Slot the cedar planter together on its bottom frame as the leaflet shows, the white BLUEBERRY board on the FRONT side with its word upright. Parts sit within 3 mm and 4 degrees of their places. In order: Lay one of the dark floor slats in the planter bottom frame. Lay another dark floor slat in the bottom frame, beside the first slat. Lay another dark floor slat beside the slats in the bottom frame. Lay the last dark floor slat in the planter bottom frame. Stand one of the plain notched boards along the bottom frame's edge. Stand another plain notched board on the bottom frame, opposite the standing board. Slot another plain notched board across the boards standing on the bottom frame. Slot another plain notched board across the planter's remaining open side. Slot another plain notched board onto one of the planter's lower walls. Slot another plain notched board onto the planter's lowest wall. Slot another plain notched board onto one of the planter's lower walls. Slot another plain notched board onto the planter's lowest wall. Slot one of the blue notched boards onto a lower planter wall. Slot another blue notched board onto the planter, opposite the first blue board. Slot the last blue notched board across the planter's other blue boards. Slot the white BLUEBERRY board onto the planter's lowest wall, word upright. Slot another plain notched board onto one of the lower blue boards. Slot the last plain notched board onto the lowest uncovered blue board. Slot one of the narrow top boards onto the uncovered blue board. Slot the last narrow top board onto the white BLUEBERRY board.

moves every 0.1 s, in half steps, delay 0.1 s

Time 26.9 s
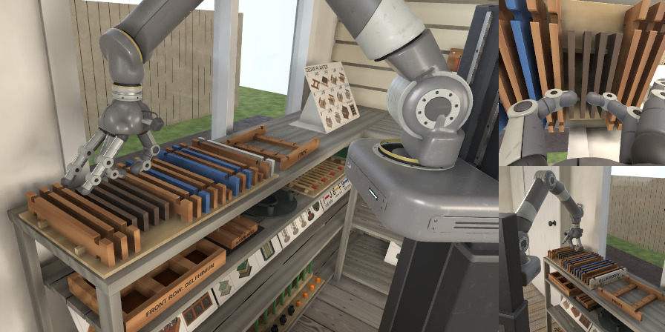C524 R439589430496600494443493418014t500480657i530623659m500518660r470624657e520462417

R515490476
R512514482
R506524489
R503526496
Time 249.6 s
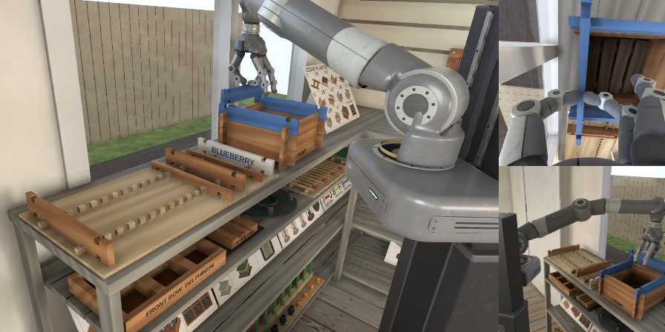C524 R502559570499600500586501449005t500484658i530595676m500512661r470595676e522499473

R500510498
R502510498
R500508500
R500508500
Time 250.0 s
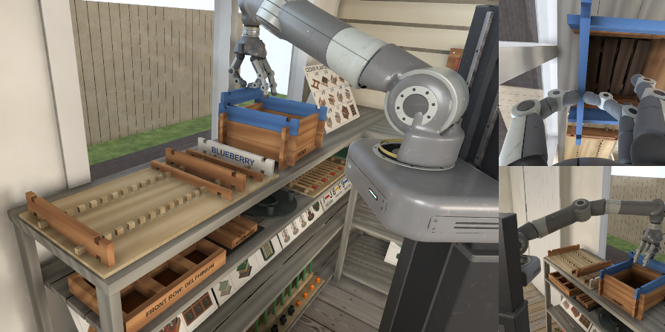C524 R502562569499600500586501449005t500484658i530595676m500512661r470595676e522499473

R500510500
R500510500
R500510500
R500510500
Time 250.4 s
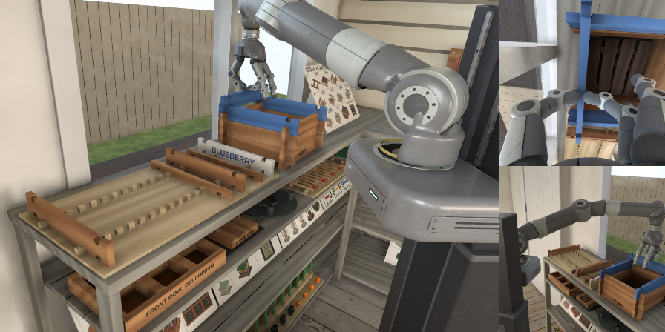C524 R502564570499600500586501449005t500484658i530595676m500512661r470595676e521500473

R502512500
R500500500
hold
R500500502
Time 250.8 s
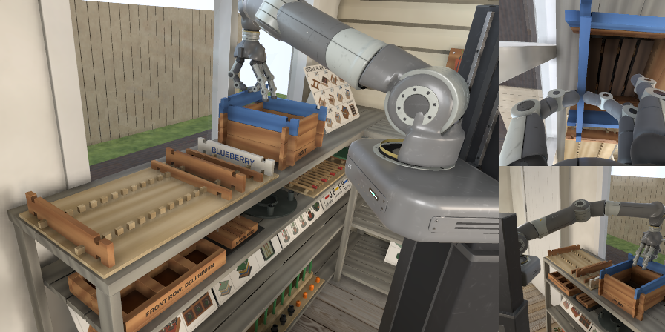C524 R502565569499600500586501449005t500484658i530595676m500512661r470595676e521500472

hold
hold
hold
R500498500
R502490500
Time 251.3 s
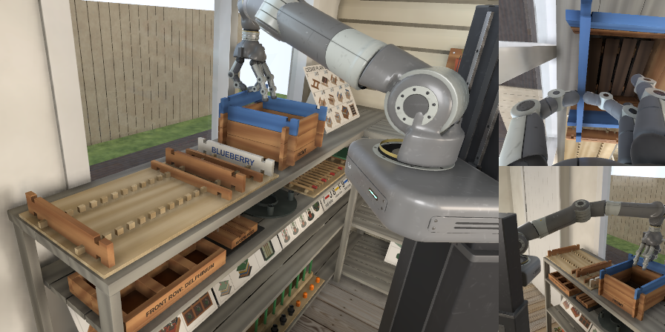C524 R502565569499600500586501449005t500484658i530595676m500512661r470595676e521500472

R502480500
R500478500
R500482500
R500490500
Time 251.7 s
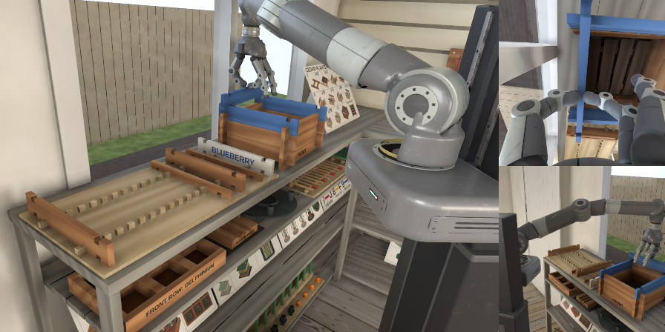C524 R502561570499600500586501449005t500484658i530595676m500512661r470595676e522499473

hold
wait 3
R500500498
R501504496498502500500
R501504496
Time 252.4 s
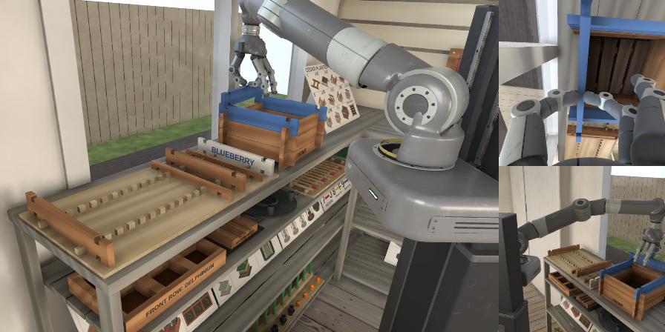C524 R502560570499600500586501449005t500484658i530595676m500512661r470595676e522499473

R503506496
R500504498
R496502501
R498502502
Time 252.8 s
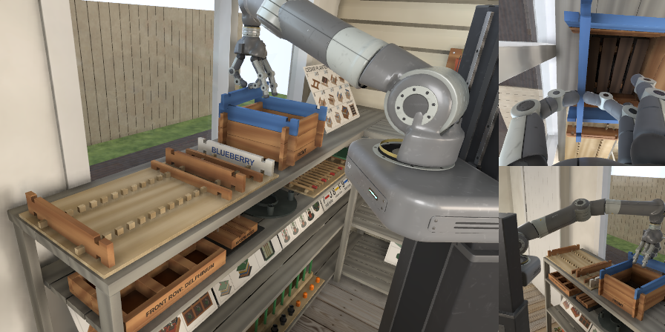C524 R502562569499600499585500448005t500484658i530595676m500512661r470595676e522499473

R504504499
hold
R498500502
R496502501
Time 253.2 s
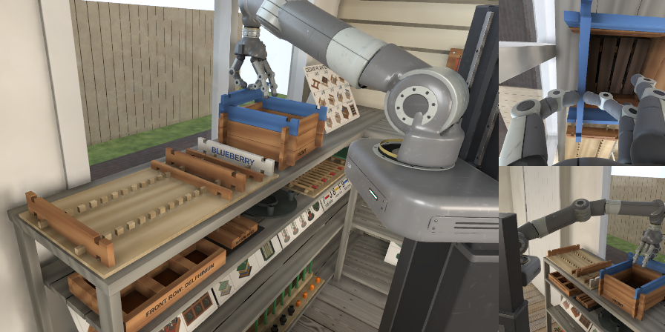C524 R503562569499600499585500448005t500484658i530595676m500512661r470595676e522499473

R502504498
hold
R498500500
R498502502
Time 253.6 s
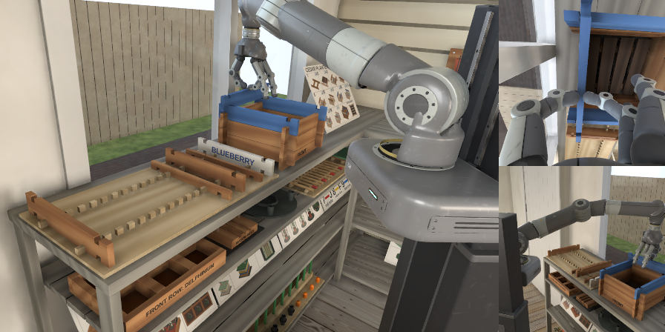C524 R502563569499600499585500448005t500484658i530595676m500512661r470595676e522499473

R502504500
R502502498498500500500
R498500500498500502500
R500502502
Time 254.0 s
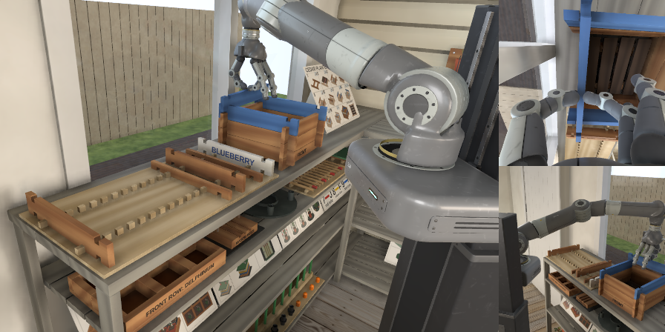C524 R502564569499600499585500448005t500484658i530595676m500512661r470595676e522500473

R502502500498500502500
R502502498
R500502502498500502500
R498502502
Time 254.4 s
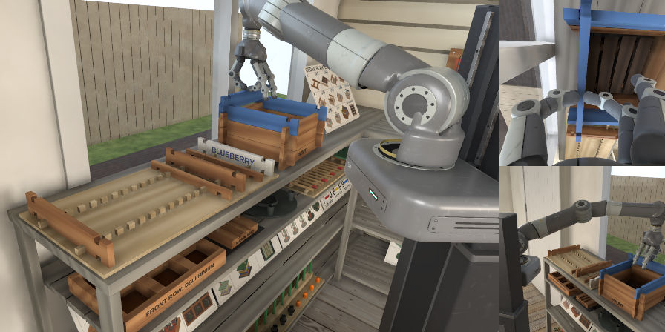C524 R503564569498600497585500448005t500484658i530595676m500512661r470595676e523501474

R500504500498500502500
R502506498
R502508500
R500506500498500502500
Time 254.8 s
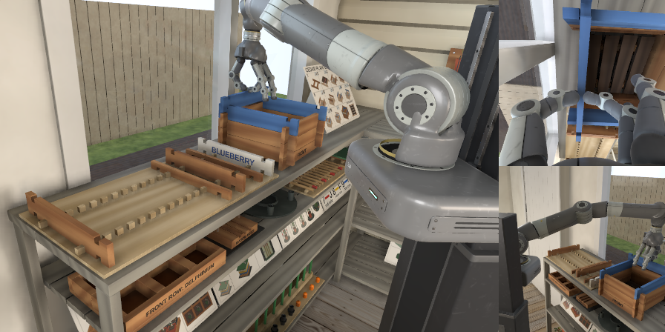C524 R503565569497600496585500448005t500484658i530595676m500512661r470595676e524501476

hold
hold
hold
R498500498
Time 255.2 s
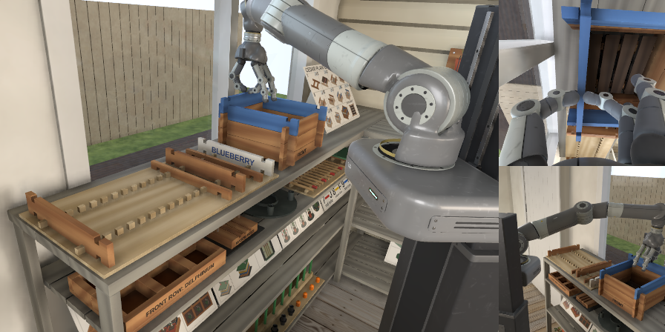C524 R503566569497600495585500448005t500484658i530595676m500512661r470595676e524502476

R498500498
hold
hold
hold
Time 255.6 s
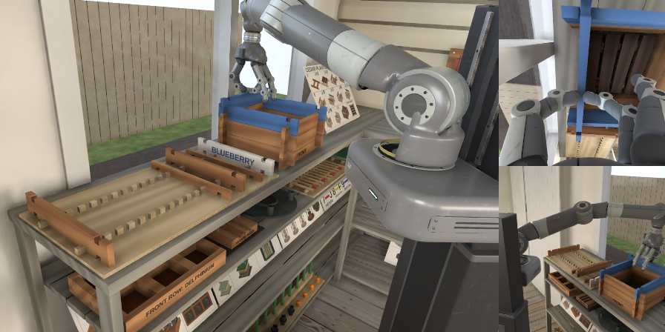C524 R502566569497600495585500448005t500484658i530595676m500512661r470595676e524502476

Rt500505497m500492495
Rt500502499m500497499
Rt500499500m500501500
Rt500498500m500502500
R500500498t500496500m500504500
Rm500504500
Rt500499500i500512494r500512494
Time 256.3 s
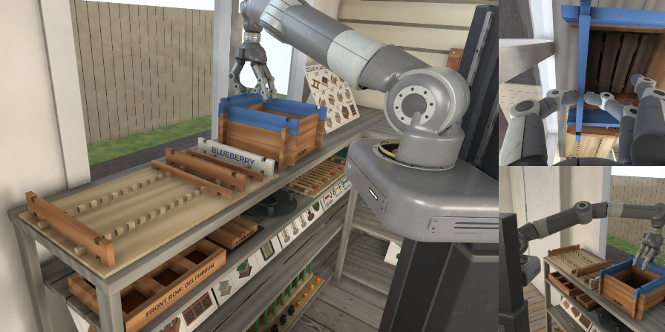C524 R502566569497600495585500448010t500481658i530595676m500515661r470595676e524502476

Ri500520489r500517491
R500496500i500520488r500517490
R500476500i500516489m500500499r500516489
R500454498i500511491r500514490
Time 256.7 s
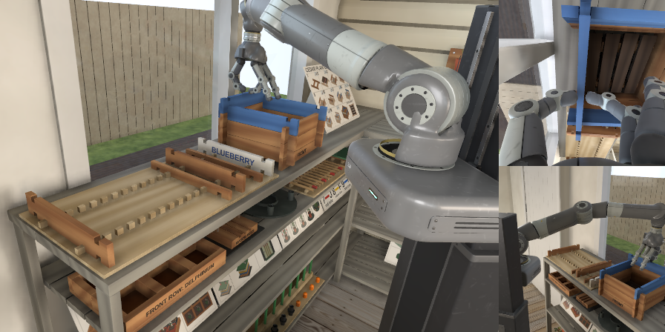C524 R502565569497600494585500448012t500481658i530614666m500516661r470611667e524502476

R503432494500496500500i500508493r500510492
R506420489500490500500i500505496r500505495
R507426483500478500500r500503497
R508438477500464498500i500501499
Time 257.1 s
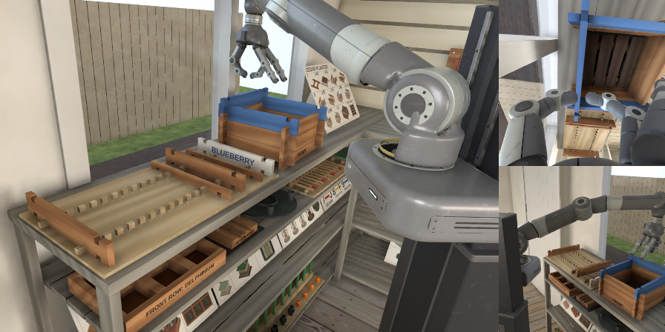C524 R503550567497600495588500453012t500481658i530624657m500516660r470620661e527496476

R509450473500452498500
R512460472500446500500
R512466470500442500500r500504496
R512472468500442498500i500503497
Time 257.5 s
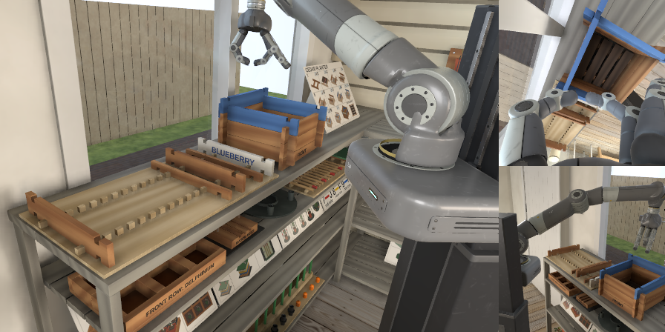C524 R505540562499600495599500489012t500481658i530620661m500516660r470622659e528487471

R511476465498442498500i500503497e497466465
R513480464498442498500i500503497r500503497
R513484464500442500500i500503497
R513488462500440500500i500506495r500503497
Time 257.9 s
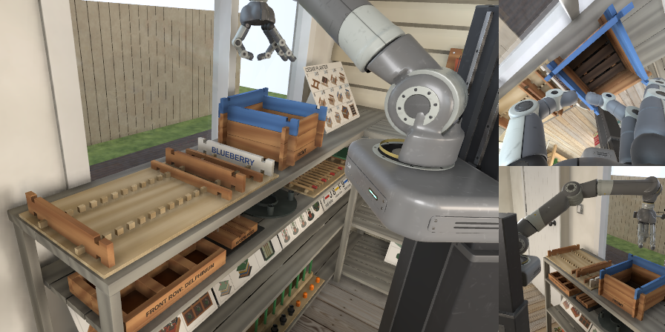C524 R508535554502600495594500534012t500481658i530618663m500516660r470622660e528478462

R514490460500442498500
R512494460500442500500i500508493
R512498460500442500500i500503497r500503497
R514500460500442498500
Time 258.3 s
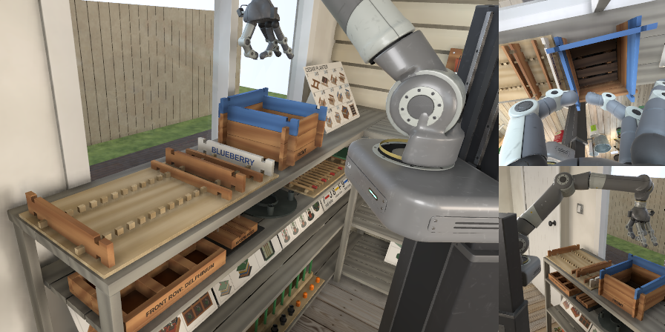C524 R511533545503600497569500573012t500481658i530625657m500516660r470621660e530467452

R510502457500442500500
R510504459500442500500r500503497
R512506460500442500500
R512510461500442500500r500503497
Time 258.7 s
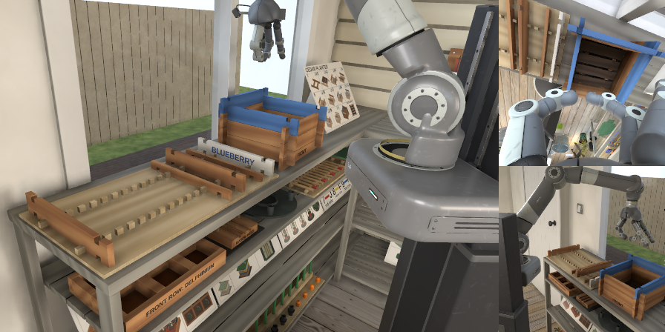C524 R514534536503600500529499596012t500481658i530624657m500516660r470619662e536457442

R510512461500444500500r500503497
R510514461500442500500r500503497
R508516461500442500500r500503497
R507518463500442500500r500503497
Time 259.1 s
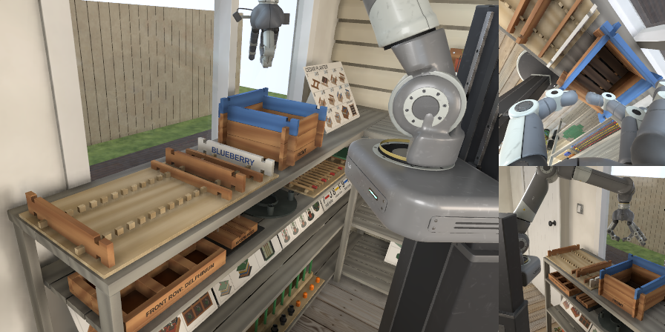C524 R516537528503600501484499599012t500481658i530624657m500516660r470617664e544450435

R507520465500442502500r500504496
R504522466500444502500
R504524466500444500500r500506495
R504526466500442500500
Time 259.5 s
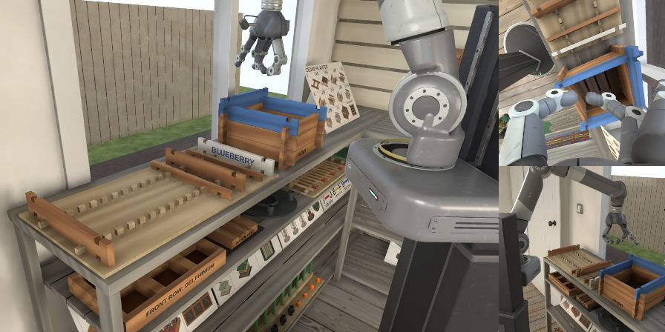C524 R517542520501600503442498582012t500481658i530624657m500516660r470615665e552445431

R502528470500442502500
R501530472498442502500r500505496
R499530473498442500500r500505496
R497532473500442500500r500505496
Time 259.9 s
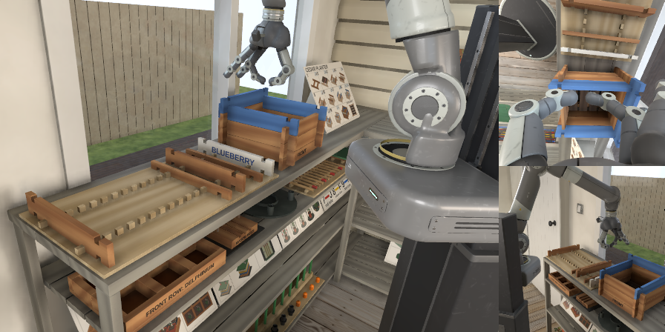C524 R517549513499600502412498548012t500481658i530624657m500516660r470619662e557443429

R497534475500442502500r500505496
R496534477500442502500
R494534480500442502500
R493536482498442500500
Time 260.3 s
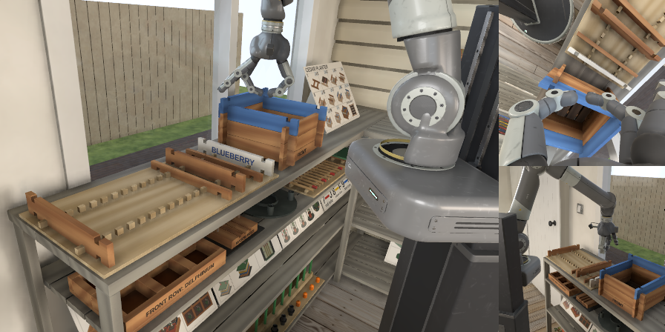C524 R516556508498600501400497503012t500481658i530624657m500516660r470623658e559442429

R491538484498444500500r500502498
R488538488500442502500
R487538491500442502500
R487538491500444500500
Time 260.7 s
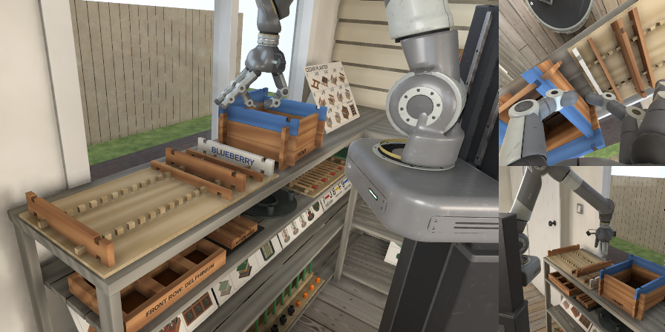C524 R514565504497600499409497459012t500481658i530624657m500516660r470623659e557443431

R483542495498446500500
R480544498498450502500r500503497
R477548502500458502500e469520523
R477552504500466500500
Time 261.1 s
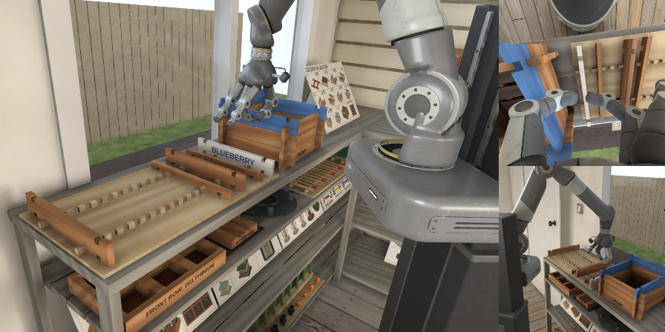C524 R510574503498600496433496426012t500481658i530624657m500516660r470623659e553446437

R477552506500480500500
R480548510
R489538506502498502500
R496526501
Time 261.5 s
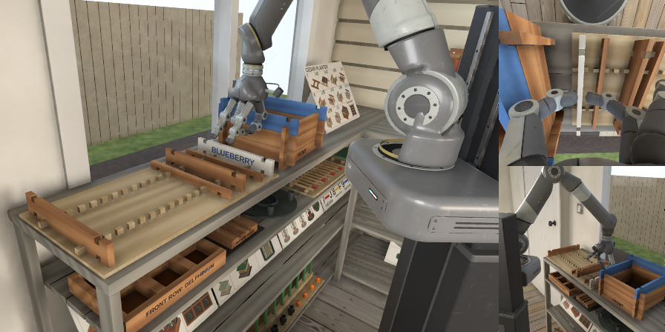C524 R505586505499600496443496418012t500481658i530624657m500516660r470622659e545452443

R500512500
hold
R500500500
hold
hold
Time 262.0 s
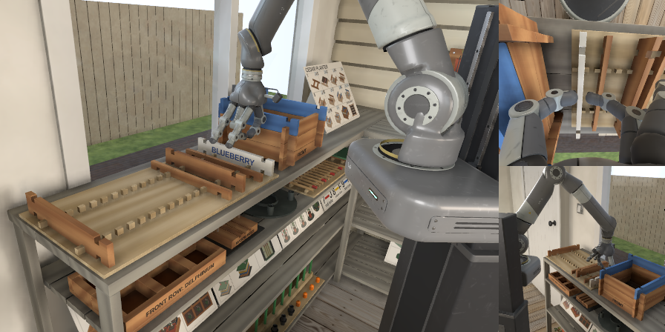C524 R505588505498600497443496418012t500481658i530624657m500516660r470622659e544453444

hold
R488508508
R474518517
R464528526
R462530527
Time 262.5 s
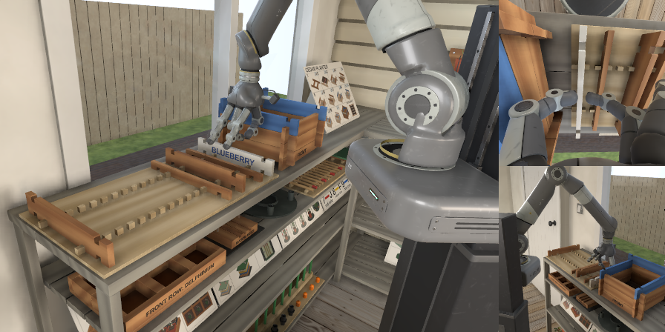C524 R502590507498600497443496418012t500481658i530624657m500516660r470622659e542456446

R470530521
R481530513
R491526506
R498518502
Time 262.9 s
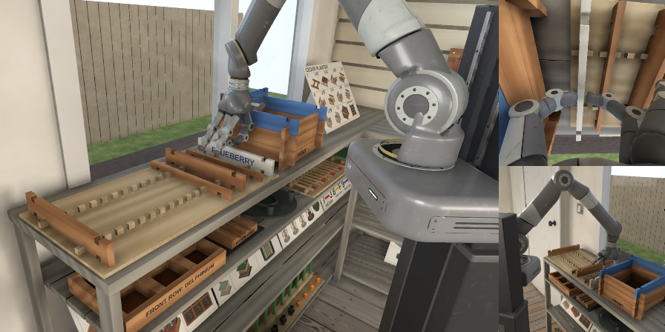C524 R496597512499600496443496418012t500481658i530624657m500516660r470622659e536462451

R500508500
hold
hold
Rt500505499m500495500r500502498
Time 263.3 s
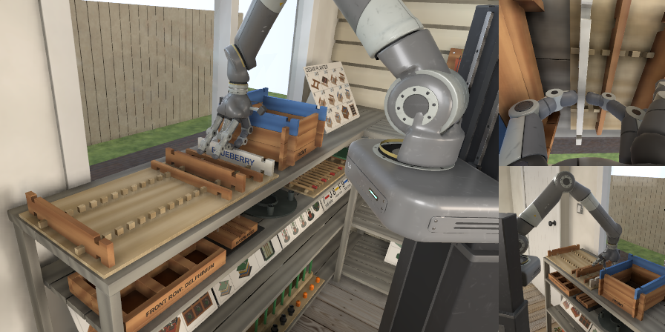C524 R495600512498600497443496418012t500481658i530624657m500516660r470622659e535464452

hold
hold
Rt500504500m500495500r500503497
Rt500501499i500499501m500496498r500503498
Rt500503498i500493506m500493496r500499500
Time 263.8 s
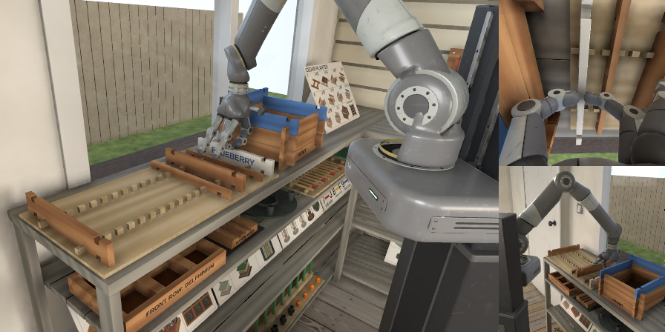C524 R495599512498600497443496418005t500484658i530624657m500513661r470621660e535463452

Rt500505496m500490493r500495504
Ri500492506r500492506
Rt500506497i500492506m500489494r500492506
Ri500492506r500492506
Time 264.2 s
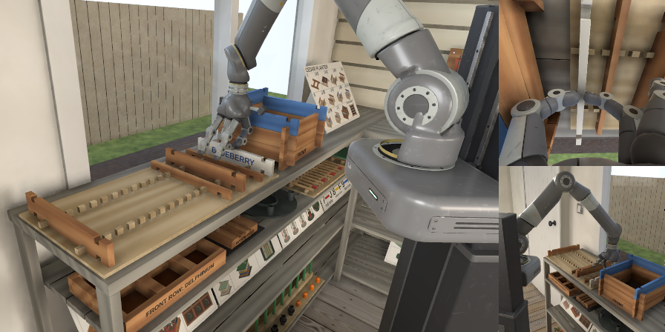C524 R495599512498600497443496418005t500484658i530618663m500513661r470618663e535463452

Ri500492505r500492505
Ri500492505r500492505
Ri500492505r500492505
R500490500i500492505r500492505
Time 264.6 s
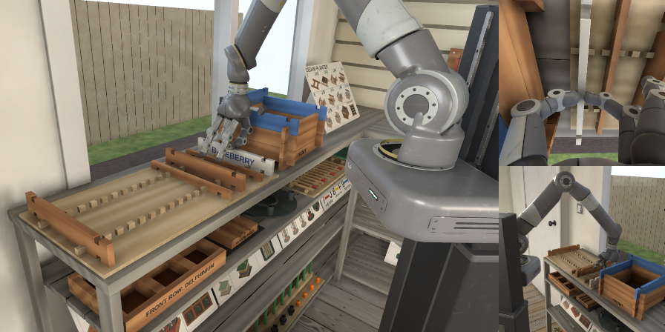C524 R495599512498600497443496418005t500484658i530608669m500513661r470608669e535463452

R500468500i500492505r500492505
R500436500
R500404500
R500388500
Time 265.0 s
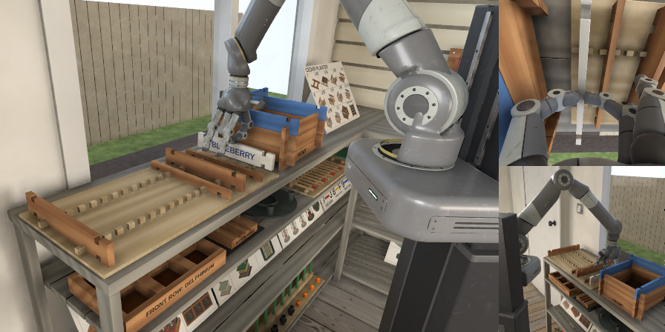C524 R495592512498600497443496418005t500484658i530599675m500512661r470599675e537460450

R500380500
R506384503498504500500
R513396507498508498500
R522414512500518498500
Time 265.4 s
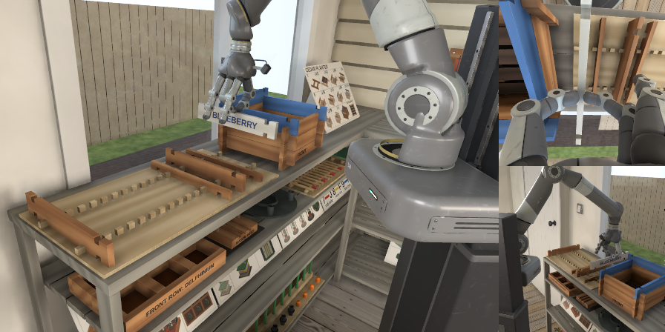C524 R496567512497600497442496419005t500484659i530598676m500512661r470598676e546451442

R530432516500534498500
R541444520500546498500
R556454527500554498500
R565464531498558498500
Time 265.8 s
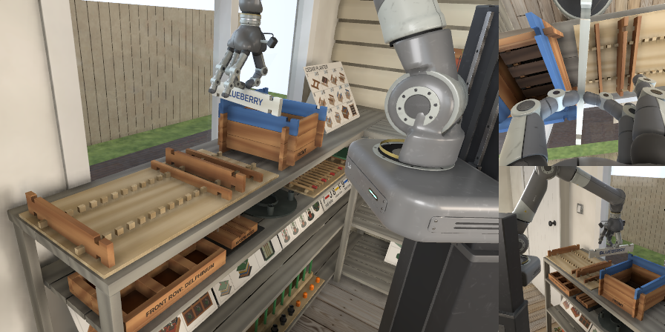C524 R502551515498600498424497435005t500484659i530598676m500512661r470598676e552447437

R571476534498560498500
R573488534500560498500e506496499
R573496534500560498500
R573502532501558496500
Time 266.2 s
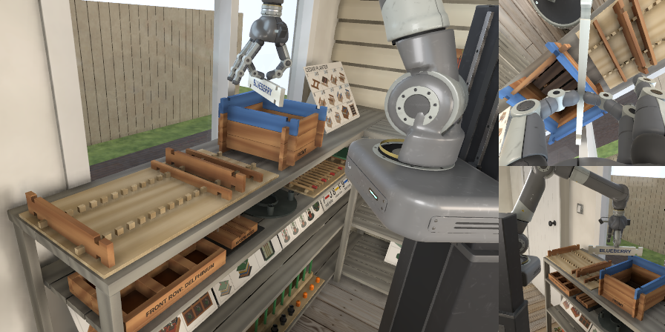C524 R518545523498600499403498475005t500484659i530598676m500512661r470598676e556445437

R575506535501558496500
R573510534500558498500
R569514532498554498500
R563518531498548498500
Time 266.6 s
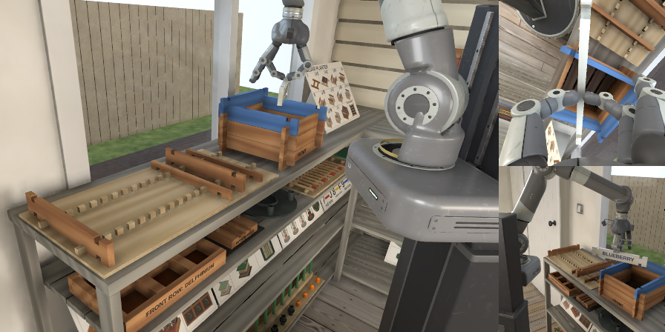C524 R534546530499600500402499521005t500484659i530598676m500512661r470598676e556446439

R561520530500540498500
R556524525502528498500
R547528521502514498500
R532530514
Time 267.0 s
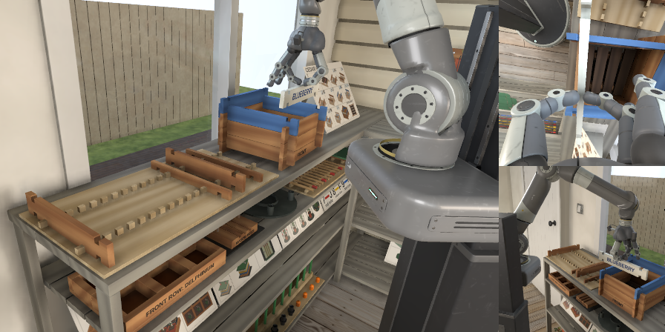C524 R548551537500600499413501550005t500484659i530598676m500512661r470598676e555448444

R515530507500500500500
R504522499
R500508498
hold
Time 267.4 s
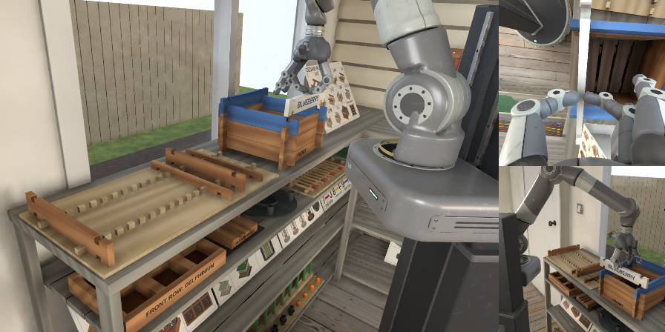C524 R553557539501600499414501552005t500484659i530598676m500512661r470598676e555450448

hold
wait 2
R500502500
R498506502502500500500
R497508504
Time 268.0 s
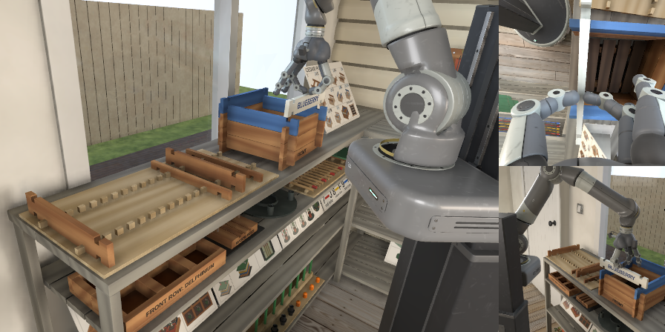C524 R552557539501600499414501552005t500484659i530598676m500512661r470598676e555450448

R498508502502500498500
R500508502
R500510500
R500510500
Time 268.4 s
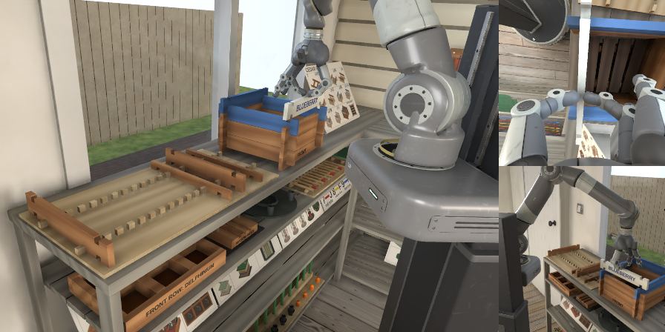C524 R552559539501600501414501552005t500484659i530598676m500512661r470598676e554451448

R500510500
R500508498
R500508498
R500510500
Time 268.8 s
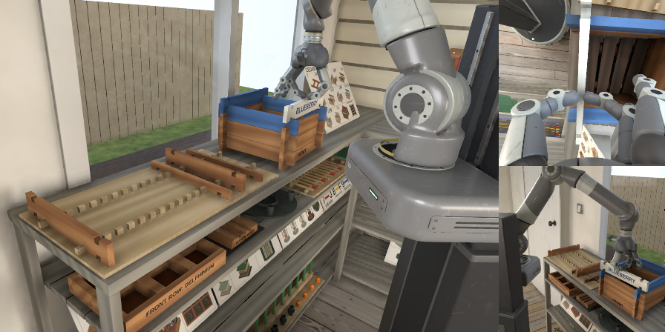C524 R552562539501600501414501552005t500484659i530598676m500512661r470598676e553451449

R500510500
R500510500
R500508500
R500510500
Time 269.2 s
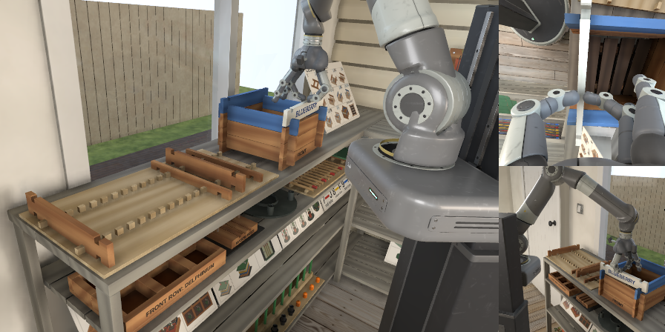C524 R552564539501600501414501552005t500484659i530598676m500512661r470598676e553452450

R500512500
R500498500
hold
hold
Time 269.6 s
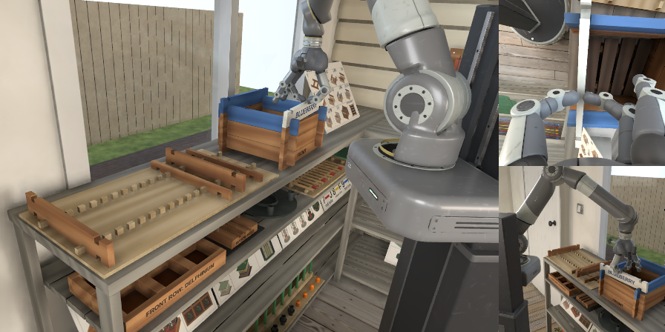C524 R552565539501600501414501552005t500483659i530598676m500512660r470598676e553452450

hold
hold
hold
R500488500
R500480500
